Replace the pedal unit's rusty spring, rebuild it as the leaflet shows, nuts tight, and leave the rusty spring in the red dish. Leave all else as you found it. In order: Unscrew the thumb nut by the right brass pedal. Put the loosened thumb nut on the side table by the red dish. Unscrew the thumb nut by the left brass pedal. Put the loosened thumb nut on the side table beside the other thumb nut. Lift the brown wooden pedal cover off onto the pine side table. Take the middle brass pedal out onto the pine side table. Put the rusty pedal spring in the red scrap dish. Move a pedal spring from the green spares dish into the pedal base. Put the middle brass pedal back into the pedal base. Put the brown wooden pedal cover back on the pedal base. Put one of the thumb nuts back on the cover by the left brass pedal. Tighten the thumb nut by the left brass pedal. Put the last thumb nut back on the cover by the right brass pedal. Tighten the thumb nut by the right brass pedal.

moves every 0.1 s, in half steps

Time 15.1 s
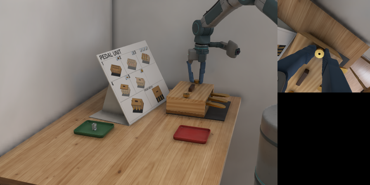C518 R573621677500600500600500501024e606512598

hold
hold
hold
R504494496500508500500
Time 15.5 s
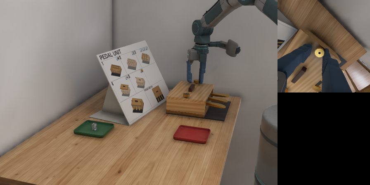C518 R574620676500600500600500507036e606512598

R508492495500522502500
R507492491500560502500
R501494484500596500500
R496496482500612500500
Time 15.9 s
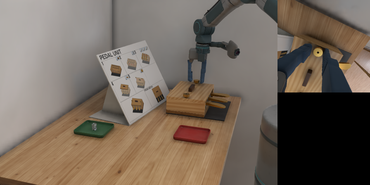C518 R574620675500600500594500467036e606510597

R491498483500616500500
R489498485500616500500
R487496487500616500500
R485496493500616502500
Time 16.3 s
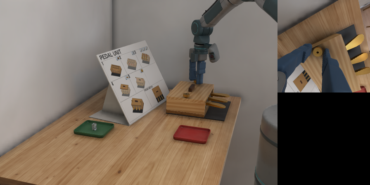C518 R572620672501600501537501407036e605509596

R484496497500616502500
R486498499500616502500
R486498501500616502500
R486496505500616502500
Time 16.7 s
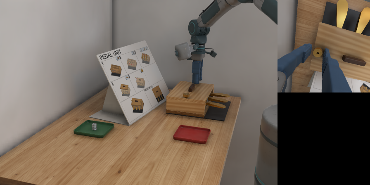C518 R569620673501600500454500411036e603510596

R487496509502616502500
R491496511502616500500
R495498512502608500500
R501500508502576502500
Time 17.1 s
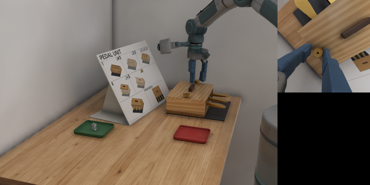C518 R566620675501600500403501475036e602514597

R508502503502538502500
R508500499502514502500
R502498498
hold
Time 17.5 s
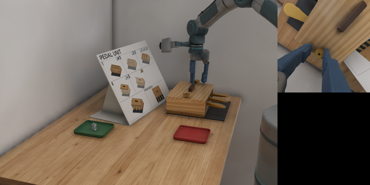C518 R567621676500600501400500493036e603514598

hold
R502496496500498500485
hold
hold
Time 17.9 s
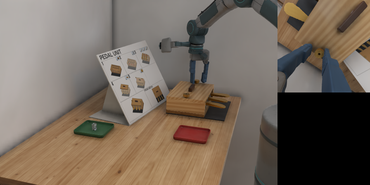C518 R567621676500600500400500492035e603514598

hold
hold
R500496498
R500496498500496498496
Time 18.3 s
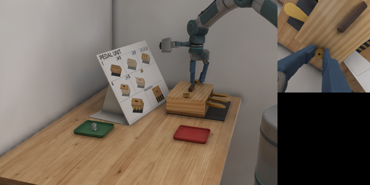C518 R567621676499600500400500492024e603514598

R501496494500474498500
R503496492500444500500
R505496488500414500500
R507496489500392500500
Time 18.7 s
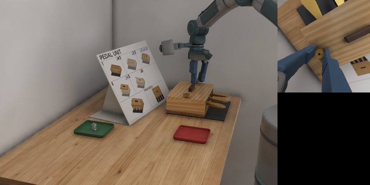C518 R568621675500600501415500447024e603513597

R509496489500382500500
R509496489500380498500
R511496491500382498500
R513496493500380498500
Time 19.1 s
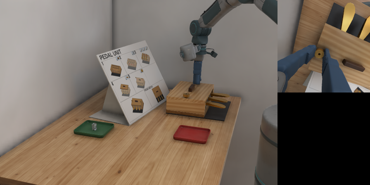C518 R570621673499600501476501403024e604510597

R512496495500380498500
R512496497500380498500
R510496501500380498500
R510496501500380498500
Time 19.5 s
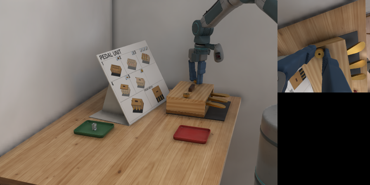C518 R573621675499600500568501427024e606510597

R508496503502380498500
R506496505502384498500
R504496502502402498500
R502496500500426498512
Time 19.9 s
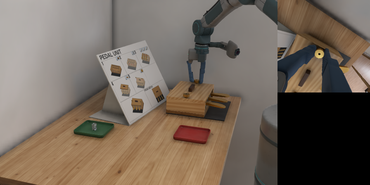C518 R573620677499600501600501496024e606511598

R502496496500460498500
R503496494500486500500
hold
hold
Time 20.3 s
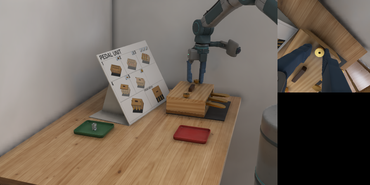C518 R574620676500600500600500508036e606512598

R504494496500508498500
R508492495500522500500
R507492489502560500500
R501494484502596500500
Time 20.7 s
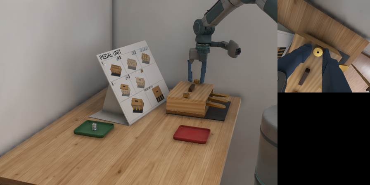C518 R575620675500600501597500477036e607510597

R494496481500614500500
R491498483498616500500
R489498485498616502500
R487496489500616502500
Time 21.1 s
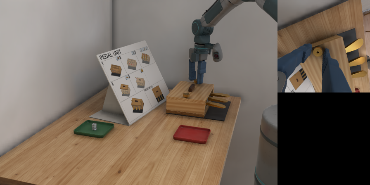C518 R572620672500600501547500412036e605509596

R487496493500616502500
R484496495500616500500
R484496499500616500500
R484496501500616502500
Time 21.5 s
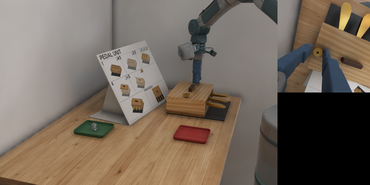C518 R569619672501600500463501407036e603510596

R488498505502616502500
R489498509502616502500
R491496511502616502500
R495496512502608502500
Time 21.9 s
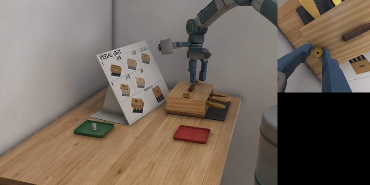C518 R567619675500600500406500467036e602513597

R501500508502576500500
R506502503500538500485
R506500501502512502500
R504498498502502502500
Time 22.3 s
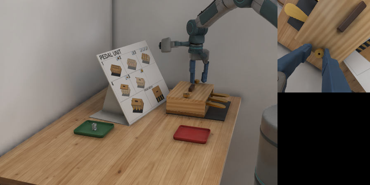C518 R567620676500600500400500493032e603514598

hold
hold
hold
R500496496500496498496
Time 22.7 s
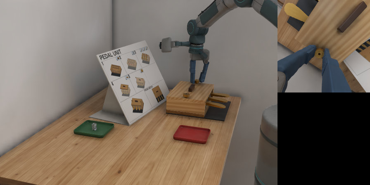C518 R567620676499600500400499493024e603514598

R501496494500474498500
R503496492500444500500
R505496488500414500500
R507496487500392500500
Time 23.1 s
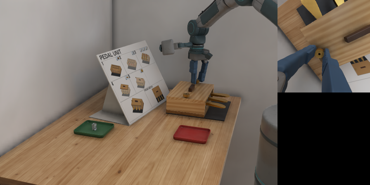C518 R568620675500600501415500447024e603513597

R509496487500382498500
R511496489500380498500
R511496491498380498500
R513496493498382498500
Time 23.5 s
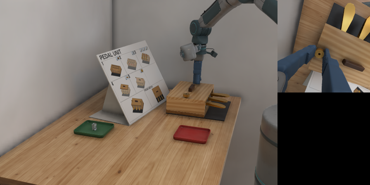C518 R570620673499600501487501401024e604510596

R512496495500382498500
R512496497500380498500
R512496499500380498500
R510496501500380498500
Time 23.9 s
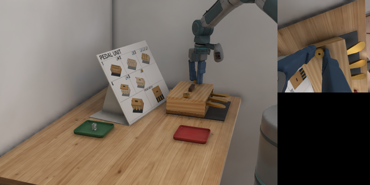C518 R573620675499600500568501427024e606510597

R508496503502380498500
R506496505502382498500
R504496502502402498500
R502496500500426498512
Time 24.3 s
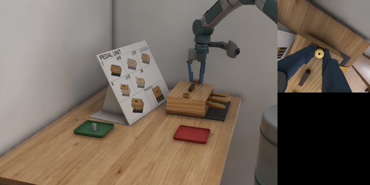C518 R573620677499600500600501495024e606511598

R502496496500458498500
hold
hold
hold
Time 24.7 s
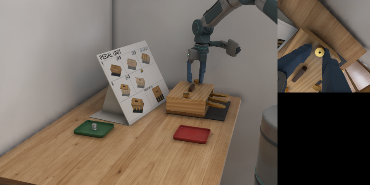C518 R574620676500600500600500508036e606512598

hold
hold
R506494497500508500500
R508492495500522500500
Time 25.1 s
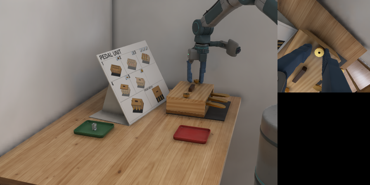C518 R574620676500600500600500503036e606512598

R507492489502558500500
R501494484502596500500
R496496482500614502500
R491498483500616502500
